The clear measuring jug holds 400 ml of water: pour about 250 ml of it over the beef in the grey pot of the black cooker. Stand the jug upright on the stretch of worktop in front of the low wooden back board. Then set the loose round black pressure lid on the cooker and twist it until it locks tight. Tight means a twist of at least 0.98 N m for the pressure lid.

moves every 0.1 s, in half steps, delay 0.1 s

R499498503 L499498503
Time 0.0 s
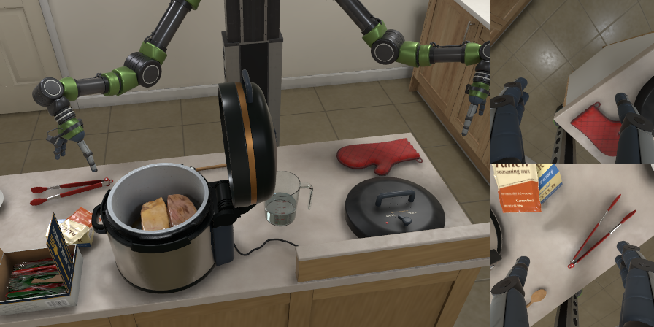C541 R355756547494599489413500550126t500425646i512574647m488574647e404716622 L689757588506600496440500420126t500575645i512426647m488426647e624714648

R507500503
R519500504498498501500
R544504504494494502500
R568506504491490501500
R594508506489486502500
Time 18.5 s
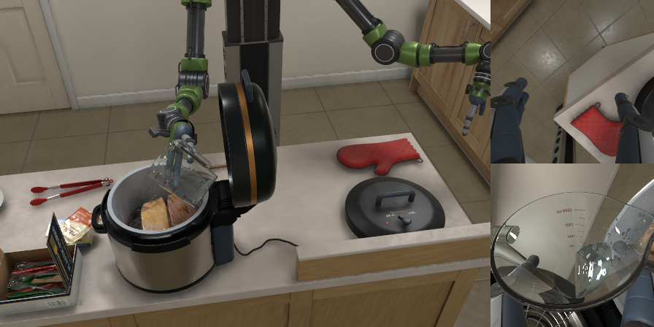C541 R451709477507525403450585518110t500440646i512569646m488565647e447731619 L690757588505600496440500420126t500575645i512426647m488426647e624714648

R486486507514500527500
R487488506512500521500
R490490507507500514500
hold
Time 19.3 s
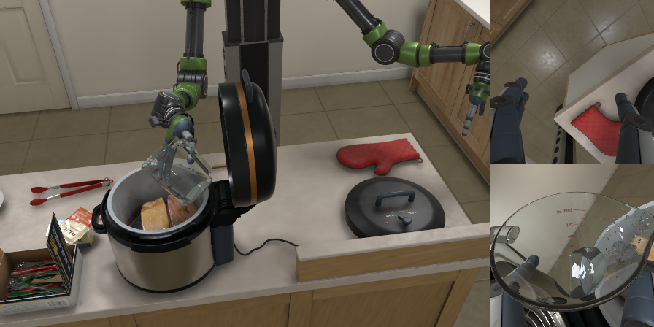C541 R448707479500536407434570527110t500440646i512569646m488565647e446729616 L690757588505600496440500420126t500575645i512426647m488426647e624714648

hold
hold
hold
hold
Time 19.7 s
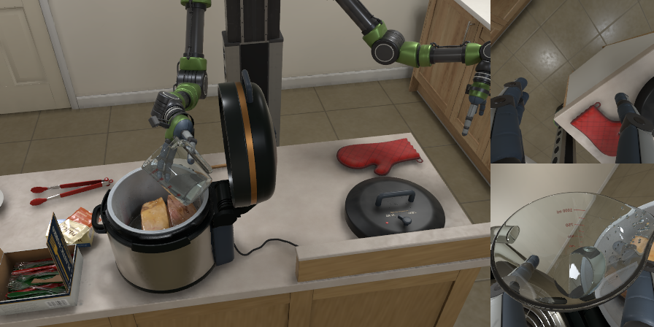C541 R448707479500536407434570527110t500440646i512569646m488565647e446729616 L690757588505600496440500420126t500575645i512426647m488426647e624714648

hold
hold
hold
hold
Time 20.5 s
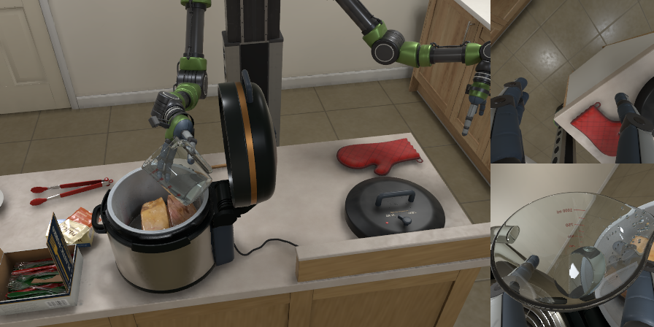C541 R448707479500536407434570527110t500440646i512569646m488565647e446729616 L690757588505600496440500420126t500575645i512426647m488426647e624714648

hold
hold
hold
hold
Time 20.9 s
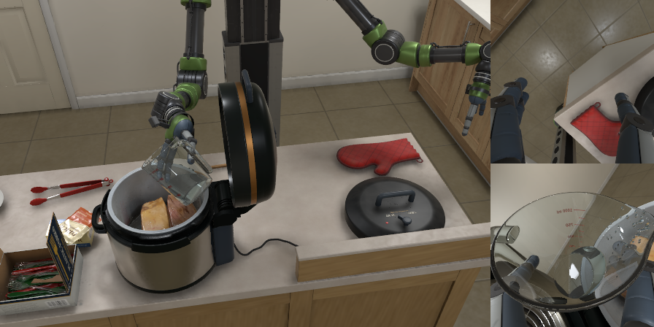C541 R448707479500536407434570527110t500440646i512569646m488565647e446729616 L690757588505600496440500420126t500575645i512426647m488426647e624714648

Rm500461501
hold
hold
hold
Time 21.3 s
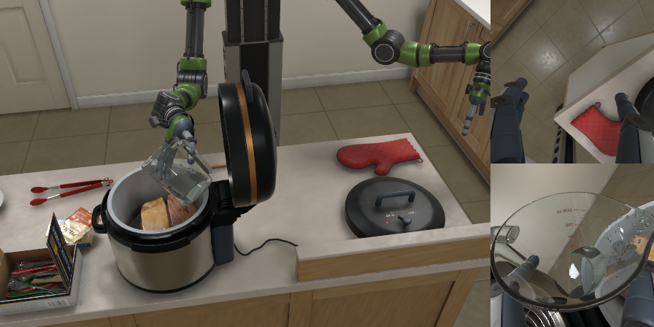C541 R448707479500536407434570527110t500440646i512569646m488565647e446729616 L690757588505600496440500420126t500575645i512426647m488426647e624714648

hold
hold
hold
hold
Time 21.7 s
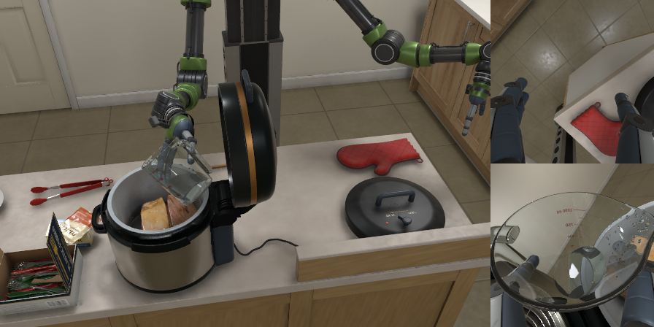C541 R448707479500536407434570527110t500440646i512569646m488565647e446729616 L690757588505600496440500420126t500575645i512426647m488426647e624714648

hold
hold
hold
hold
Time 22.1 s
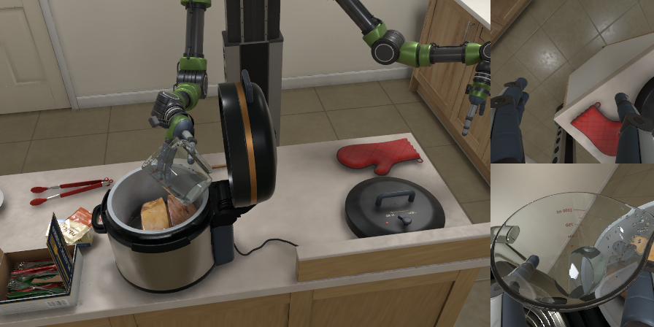C541 R448707479500536407434570527110t500440646i512569646m488565647e446729616 L690757588505600496440500420126t500575645i512426647m488426647e624714648

hold
hold
hold
hold
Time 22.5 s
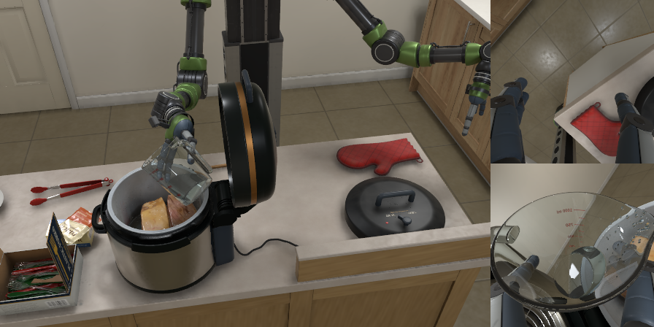C541 R448707479500536407434570527110t500440646i512569646m488565647e446729616 L690757588505600496440500420126t500575645i512426647m488426647e624714648

hold
hold
hold
hold
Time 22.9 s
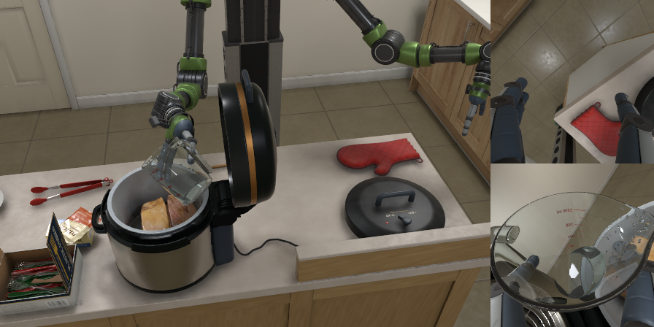C541 R448707479501536407434570527110t500440646i512569646m488565647e446729616 L690757588505600496440500420126t500575645i512426647m488426647e624714648

hold
hold
hold
hold
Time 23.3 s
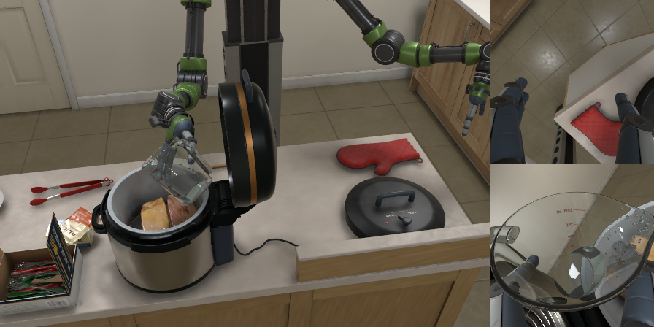C541 R448707479500536407434570527110t500440646i512569646m488565647e446729616 L690757588505600496440500420126t500575645i512426647m488426647e624714648

hold
hold
Ri500474504m500460501
hold
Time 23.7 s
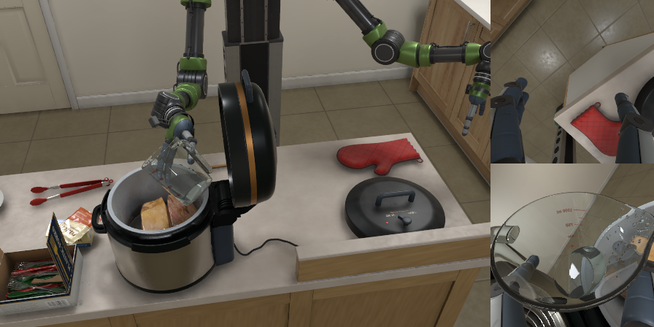C541 R448707479501536407434570527110t500440646i512569646m488565647e446729616 L690757588505600496440500420126t500575645i512426647m488426647e624714648

hold
hold
hold
hold
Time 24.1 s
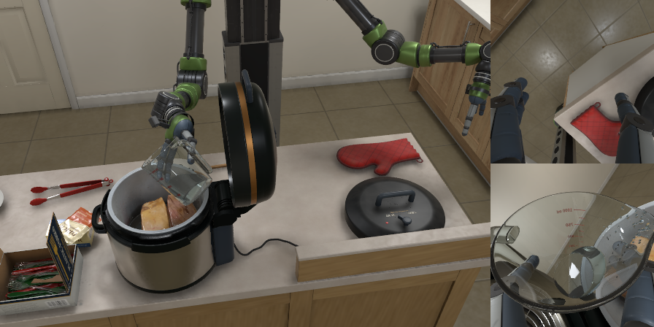C541 R448707479500536407434570527110t500440646i512569646m488565647e446729616 L690757588505600496440500420126t500575645i512426647m488426647e624714648

hold
hold
hold
hold
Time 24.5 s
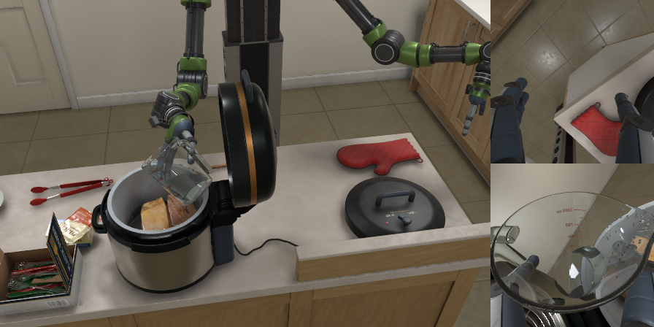C541 R448707479500536407434570527110t500440646i512569646m488565647e446729616 L690757588505600496440500420126t500575645i512426647m488426647e624714648

hold
hold
hold
hold
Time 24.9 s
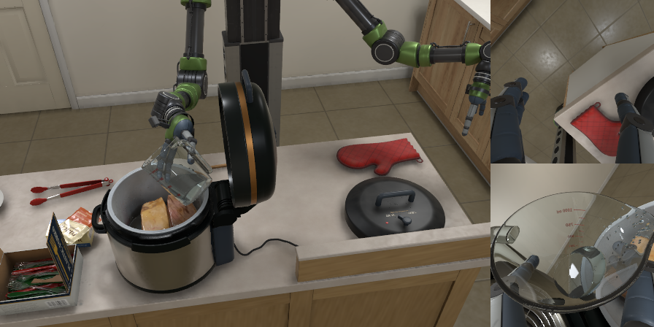C541 R448707479500536407434570527110t500440646i512569646m488565647e446729616 L690757588505600496440500420126t500575645i512426647m488426647e624714648

hold
hold
hold
hold
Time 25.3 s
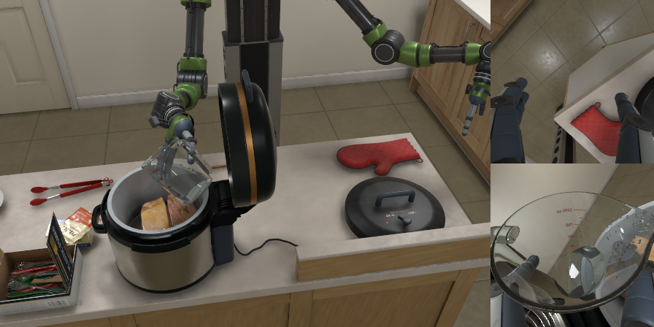C541 R448707479500536407434570527110t500440646i512569646m488565647e446729616 L690757588505600496440500420126t500575645i512426647m488426647e624714648

hold
hold
hold
hold
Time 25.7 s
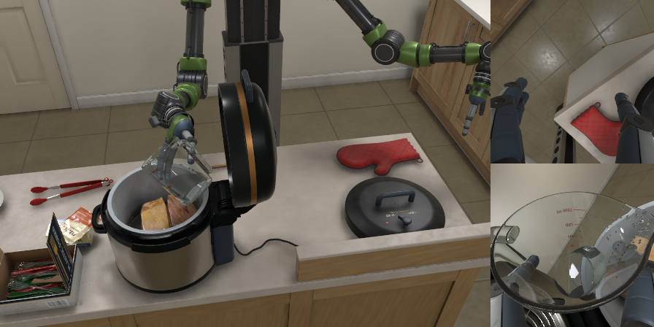C541 R448707479500536407434570527110t500440646i512569646m488565647e446729616 L690757588505600496440500420126t500575645i512426647m488426647e624714648

hold
hold
hold
R494494512498500501500
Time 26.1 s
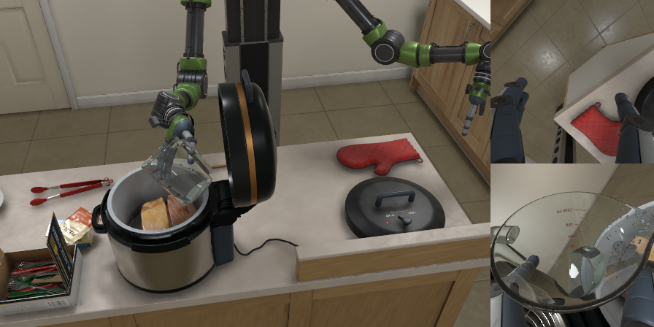C541 R448707479500536407434570527110t500440646i512569646m488565647e446729616 L690757588505600496440500420126t500575645i512426647m488426647e624714648

R491492523499498506500
R486488539500494510500
R480486555499492513500
R472482572500490517500
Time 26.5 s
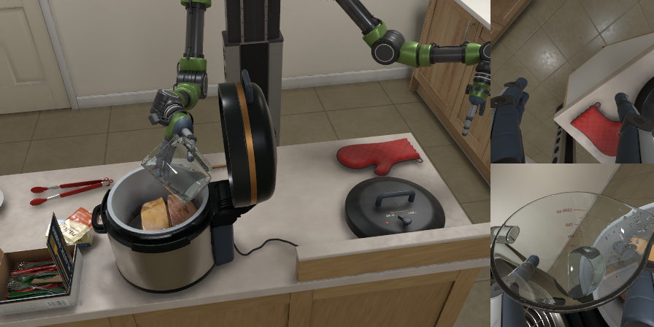C541 R448707481501536407431568526110t500440646i512569646m488565647e446731618 L690757587505600496440500420126t500575645i512426647m488426647e624714648

R467482590500486522500
R466482606500484529500
R465484619503482532500
R467490625504482534500
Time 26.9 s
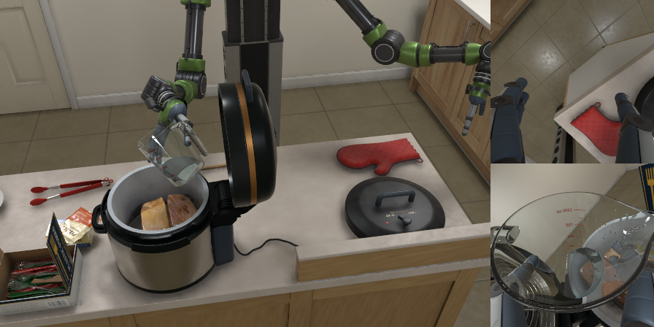C541 R443704496503536407421558520110t500440646i512569646m488565647e444735626 L690757588505600496440500420126t500575645i512426647m488426647e624714648

R470496625507480534500
R477506625507480534500
R483514621508478536500
R494522615509478535500
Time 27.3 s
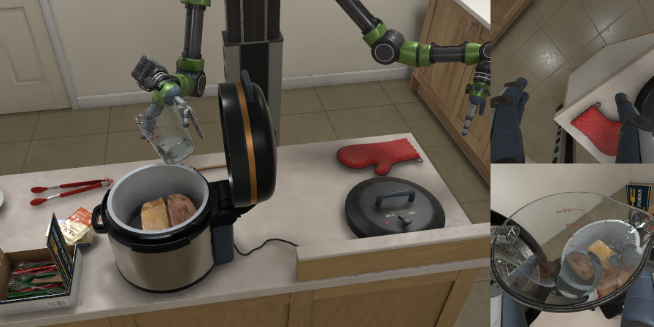C541 R438703517506540408409540512110t500440646i512569646m488565647e442739636 L690757588505600496440500420126t500575645i512426647m488426647e624714648

R503530607509476535500
R515538596510474532500
R526544587509474530500
R539552578509472528500
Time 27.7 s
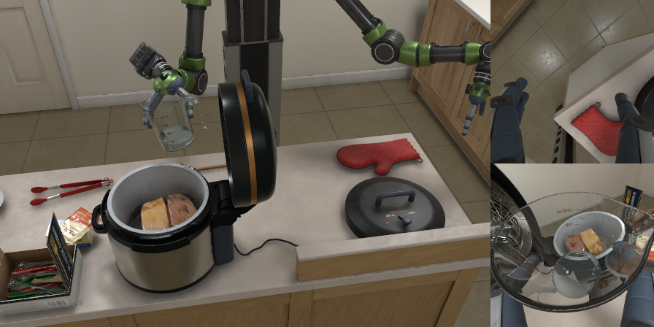C541 R439709536509546412402519500110t500440646i512569646m488565647e443742646 L690757588505600496440500420126t500575645i512426647m488426647e624714648

R551558567509470523500
R563562553507470517500
R574564541506470513500
R584568527503472508500
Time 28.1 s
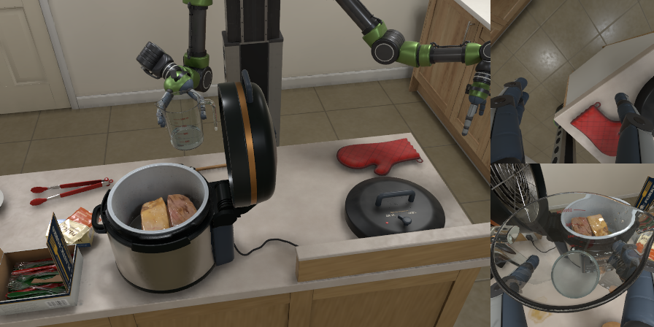C541 R447719548516552416401505484110t500439646i512569646m488565647e447744654 L690757588505600496440500420126t500575645i512426647m488426647e624714647

R593570516502474503500
R597572504501476502500
R600570494500478500500
R604570485500482500500
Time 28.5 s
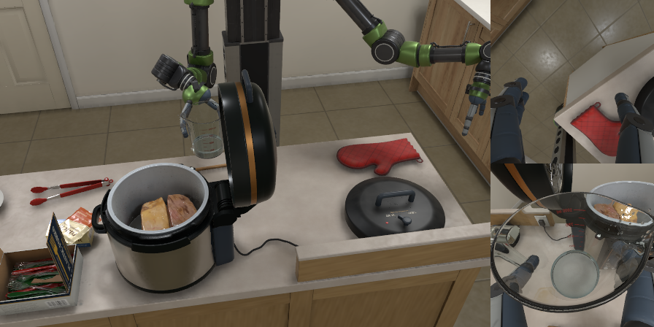C541 R464731551527554420405501468110t500439646i512569646m488565647e451746662 L690757588505600496440500420126t500575645i512426647m488426647e624714647

R605568479500484500500
R604566475499486498500
R603564470499486498500
R604564468501486497500
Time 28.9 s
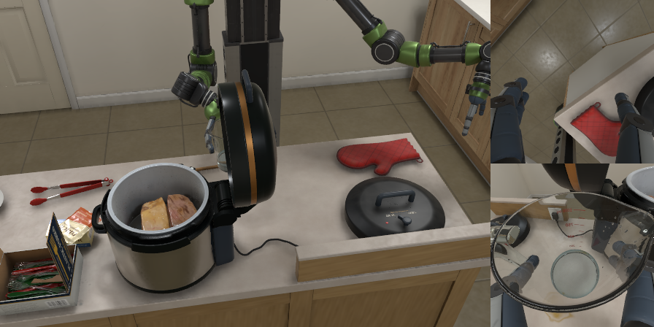C541 R483744548535554424409501459110t500439646i512569646m488565647e453746663 L690757588506600496440500420126t500575645i512426647m488426647e624714647

R604560465502484499500
R605556459500484500500
R606554456500482500500
R606550454499482498500
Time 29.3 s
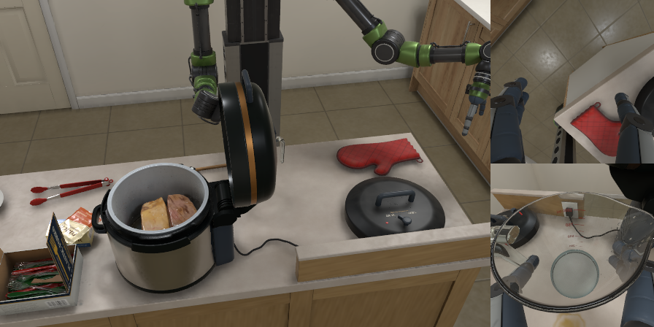C541 R502755541542555428413502450110t500439646i512569646m488565647e454745657 L690757588506600496440500420126t500575645i512426647m488426647e623714648

R607544451499480498500
R607540451499482498500
R606538449500482500500
R596536453500484500500
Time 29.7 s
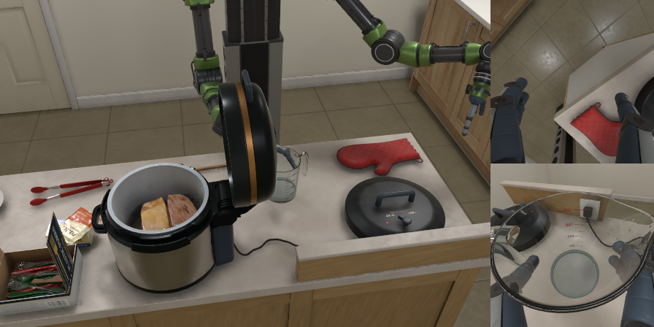C541 R521765533550554433419501441110t500439646i512569646m488565647e459742644 L690757588506600496440500420126t500575645i512426647m488426647e623714648

R587534457500486500500
R570532464499490498500
R556530471499492498500
R538524481
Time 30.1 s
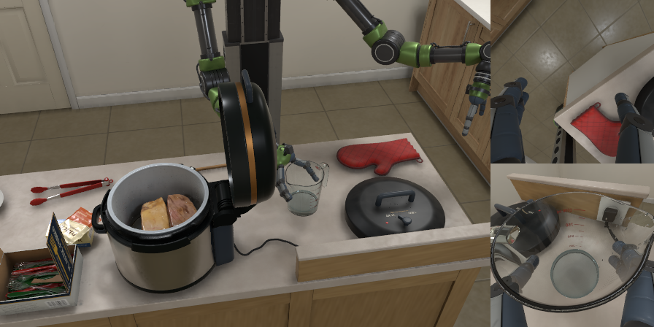C541 R538772525556554437425501434110t500439646i512569646m488565647e466737631 L690757587506600496440500420126t500575645i512426647m488426647e623715648

R521518488
R509512496
R502508499
R498504501
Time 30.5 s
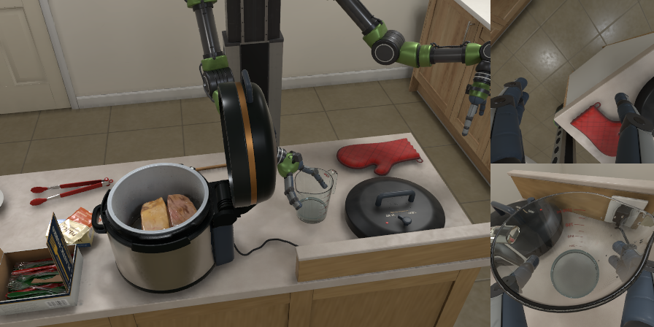C541 R544776522557554438426501432110t500439646i512569646m488565647e469734626 L690757588505600496440500420126t500575645i512426647m488426647e623715648

hold
hold
R497496502500498500500
hold
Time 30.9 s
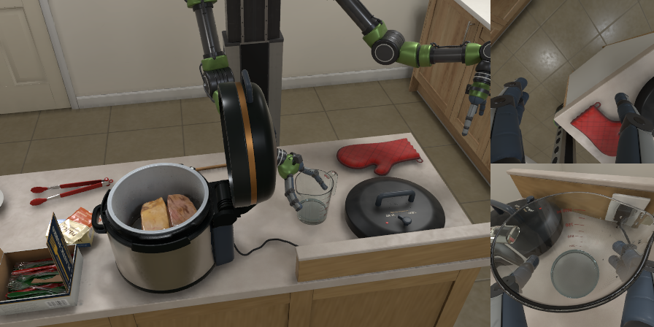C541 R544777522557554438426501433110t500439646i512569646m488565647e469733625 L690757588505600496440500420126t500575645i512426647m488426647e623715648

hold
hold
hold
R498498501
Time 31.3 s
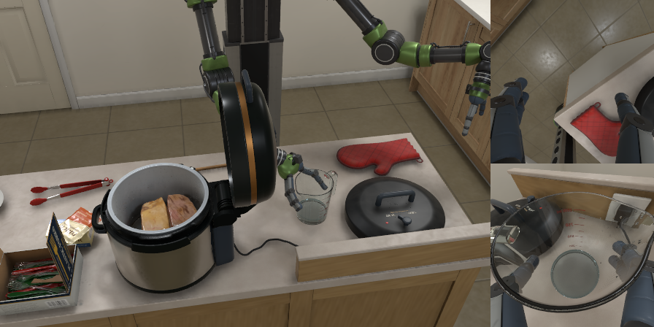C541 R544777522558554439427501432110t500439646i512569646m488565647e469733625 L690757588505600496440500420126t500575645i512426647m488426647e623715648

R498502501
R498506501
R498508504
R498508504
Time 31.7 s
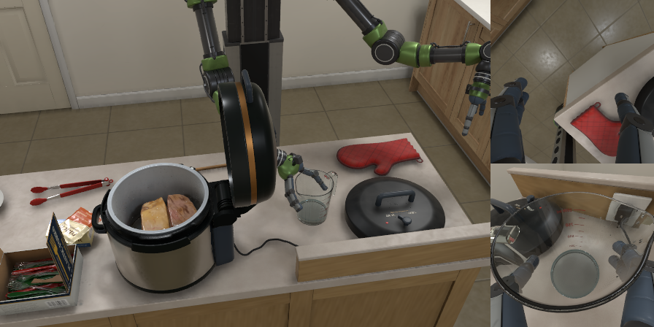C541 R544778522558554439427501432110t500439646i512569646m488565647e469733624 L690757588505600496440500420126t500575645i512426647m488426647e623715648

R498508504
R497508502
R497496502
Rt500537499i500476504m500460501
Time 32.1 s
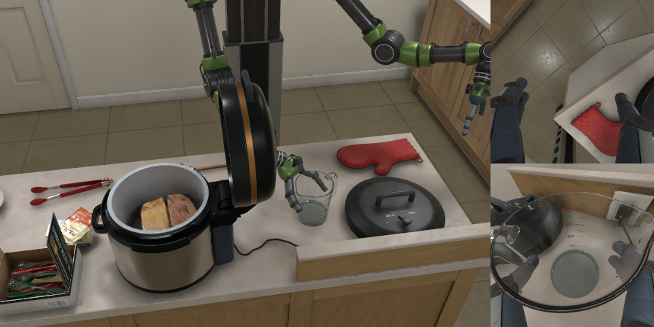C541 R544779522558554439427501432110t500439646i512569646m488565647e470733624 L690756588505600496440500420126t500575645i512426647m488426647e623715648

hold
hold
hold
hold
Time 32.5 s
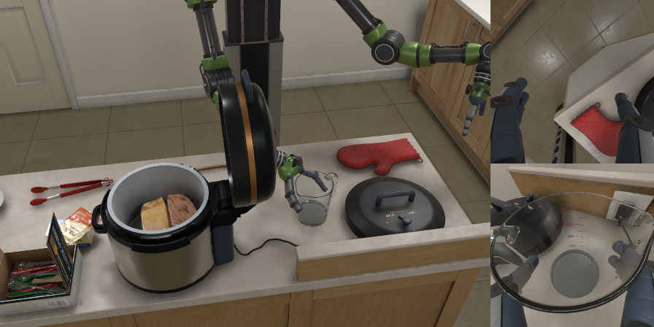C541 R544779522558554439427501432110t500439646i512569646m488565647e469733624 L690757587505600496440500420126t500575645i512426647m488426647e623715648

hold
hold
hold
hold
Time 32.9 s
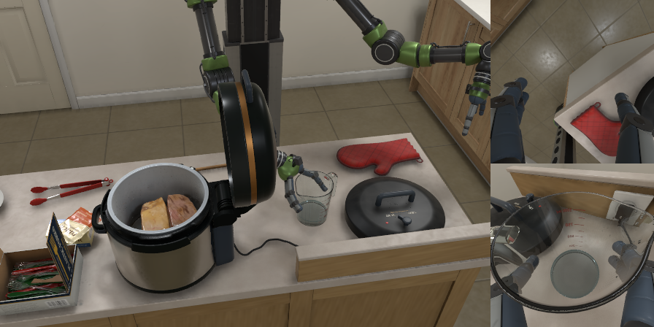C541 R544779522558554439427501432110t500439646i512569646m488565647e469733624 L690757588505600496440500420126t500575645i512426647m488426647e623715648

hold
hold
hold
hold
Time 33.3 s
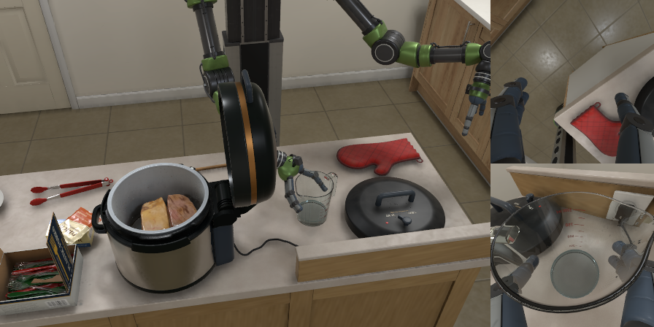C541 R544779522558554439427501432110t500439646i512569646m488565647e469733624 L690757588505600496440500420126t500575645i512426647m488426647e623715648

hold
hold
hold
hold
